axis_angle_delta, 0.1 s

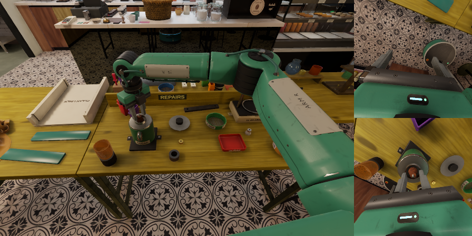R 613 62 154, -1 1 -100, 63 -78 -1, 34. L 379 571 274, 0 0 -100, 0 -100 0, 110. Base. Head -10 44. Camera 136 -11 578, 71 -13 -70, -17 -99 0

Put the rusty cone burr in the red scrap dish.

right position: -0.1 0.1 -0.2
left position: 0.0 0.0 0.0; rotation: 0.67 -0.74 0.02 0.1
head: 0.1 0.0
